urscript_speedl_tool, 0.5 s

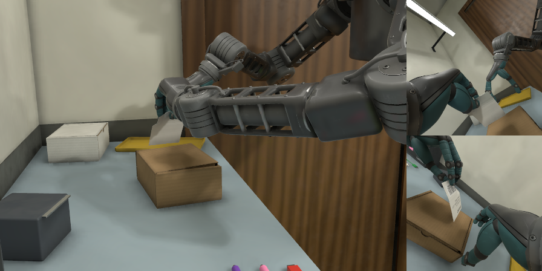R -55 214 1119, -13 99 -3, -94 -13 -31, 80, tips 15 -1 125, 21 94 125, 4 94 125, -13 94 121. L -72 160 976, -31 60 73, 23 80 -56, 0, tips 15 -41 123, 21 -52 125, 4 -53 124, -12 -47 121. Base. Camera 349, 0 21 98, 100 2 0

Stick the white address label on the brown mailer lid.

speedl(in_tool([0.000, 0.000, 0.000, 0.00, 0.00, 0.00]), a=5) # right
rq_move(43) # right
set_thumb([0.000, 0.000, 0.000]) # right
set_index([0.000, 0.000, 0.000]) # right
set_middle([0.000, 0.000, 0.000]) # right
set_ring([0.000, 0.000, 0.000]) # right
speedl(in_tool([0.014, 0.000, 0.022, 0.01, 0.06, 0.05]), a=5) # left
rq_move(255) # left
set_thumb([0.000, -0.003, -0.002]) # left
set_index([0.000, 0.002, -0.002]) # left
set_middle([0.000, 0.000, 0.000]) # left
set_ring([0.000, 0.000, 0.000]) # left
set_base([0.000, 0.000, 0.000])
